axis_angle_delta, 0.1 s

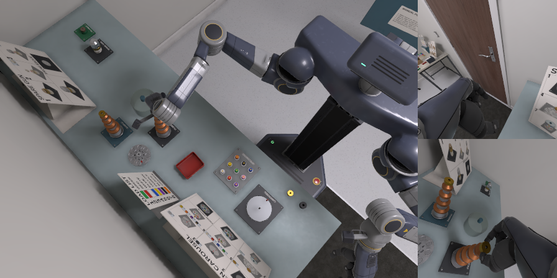R 470 -508 209, 1 0 -100, -25 -97 -1, 10, tips 13 28 124, 15 63 125, 7 45 63, -10 43 56, -22 41 51. L 443 291 325, 29 -18 -94, -54 -84 0, 32, tips 16 -14 124, 15 -79 125, 6 -43 74, -10 -40 66, -21 -39 59. Base. Camera 671 -17 1300, -23 -24 -94, -71 70 0

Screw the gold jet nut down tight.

right position: 0.0 0.1 0.0; rotation: 0.00 0.05 -1.00 16.5; gripper: 0.0; thumb: 0.6 1.7 -0.5; index: 0.2 -1.5 -0.5; middle: 0.0 0.0 0.0; ring: 0.0 0.0 0.0; little: 0.1 -0.1 0.1
left position: 0.0 0.0 0.0; gripper: 3.2; thumb: 0.0 0.0 0.0; index: 0.0 0.0 0.0; middle: 0.0 0.0 -0.1; ring: 0.0 0.0 0.0; little: 0.1 0.0 0.0
base: 0.0 0.0 0.0
